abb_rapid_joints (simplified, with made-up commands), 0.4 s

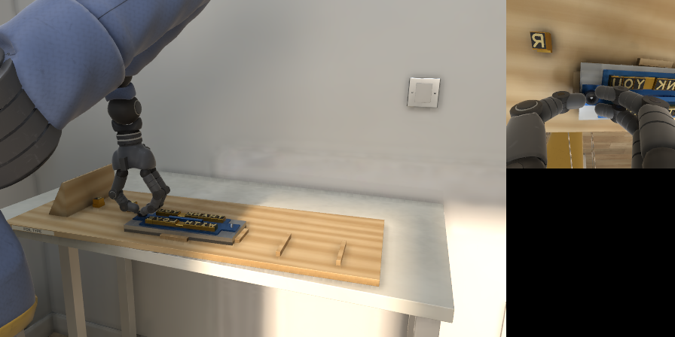R joints 123 11 -126 121 -56 14 -87, 600 -2 48, 3 -11 -99, 18 -98 11, 13, tips 0 -19 158, 15 16 160, -15 18 161. Torso joints 629. Base. Camera -232 -723 447, 87 42 -26, 44 -90 1
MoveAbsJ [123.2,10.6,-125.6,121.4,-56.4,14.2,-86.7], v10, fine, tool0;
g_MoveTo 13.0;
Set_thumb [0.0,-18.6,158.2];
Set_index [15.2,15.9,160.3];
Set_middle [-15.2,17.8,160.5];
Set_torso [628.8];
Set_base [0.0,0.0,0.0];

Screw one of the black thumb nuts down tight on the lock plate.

MoveAbsJ [120.5,12.0,-122.4,120.9,-60.8,13.5,-42.1], v40, fine, tool0;
g_MoveTo 0.0;
Set_thumb [0.0,-16.2,157.0];
Set_index [15.2,12.6,158.5];
Set_middle [-15.2,13.3,158.5];
Set_torso [627.9];
